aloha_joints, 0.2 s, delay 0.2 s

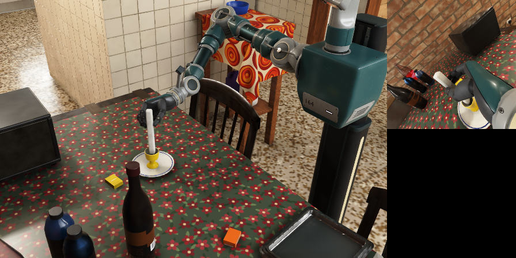R joints 31 97 -62 119 121 22 44, 515 -325 177, 62 74 -27, 76 -65 -1, 14, tips 15 32 124, 24 62 125, 6 62 125, -10 43 56, -22 42 51. Torso joints 628. Camera 1032 652 856, -49 -69 -54, -82 58 0
[0.537, 1.694, -1.084, 2.074, 2.113, 0.380, 0.775, 0.15, 0.015, 0.032, 0.124, 0.024, 0.062, 0.125, 0.006, 0.062, 0.125, -0.010, 0.043, 0.056, -0.022, 0.042, 0.051, 0.628]

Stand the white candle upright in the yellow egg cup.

[0.538, 1.689, -1.087, 2.065, 2.097, 0.379, 0.789, 0.00, 0.018, 0.059, 0.113, 0.022, 0.048, 0.120, 0.006, 0.049, 0.119, -0.010, 0.043, 0.056, -0.021, 0.041, 0.051, 0.628]
